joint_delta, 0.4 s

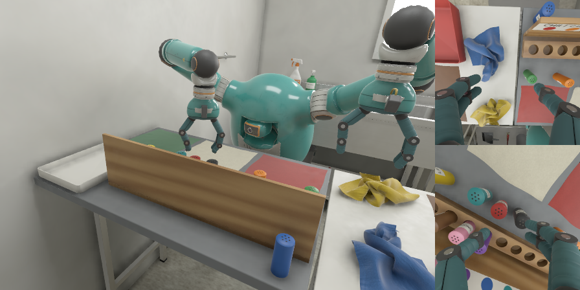R joints 147 46 -100 80 121 -86 -66, 545 -41 131, 1 -1 -100, -58 81 -1, 59, tips 0 -39 145, 12 37 146, -12 38 146. L joints 148 79 -99 68 -68 106 -70, 562 375 226, 1 0 -100, 0 -100 0, 90, tips 0 54 146, 12 -53 147, -12 -53 147. Torso joints 356. Base. Camera 1136 316 425, -82 -42 -38, -48 88 5

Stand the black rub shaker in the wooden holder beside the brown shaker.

R489475528520494503449502t500499500i500502500m500501500 L500500500500500500500501t500500500i500500500m500500500
